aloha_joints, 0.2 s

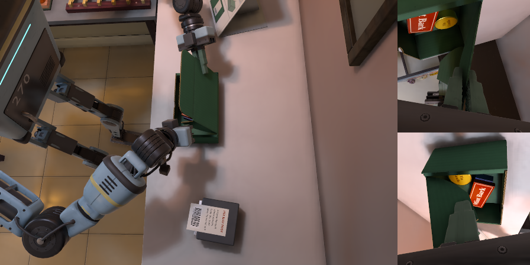R joints 86 25 -68 90 78 -66 130, 549 -8 143, 15 56 -81, -93 -20 -30, 0. L joints 77 60 -71 102 118 -28 95, 547 184 154, 41 -80 -44, 86 18 48, 7. Torso joints 455. Base. Camera 736 -255 1005, -16 27 -95, 96 27 -9
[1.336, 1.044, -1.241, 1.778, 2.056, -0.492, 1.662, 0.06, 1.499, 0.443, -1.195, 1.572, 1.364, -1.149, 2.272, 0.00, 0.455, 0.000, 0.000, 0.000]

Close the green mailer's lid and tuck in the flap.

[1.278, 1.074, -1.257, 1.850, 2.004, -0.348, 1.534, 0.00, 1.461, 0.472, -1.206, 1.629, 1.306, -1.099, 2.289, 0.00, 0.455, 0.000, 0.000, 0.000]
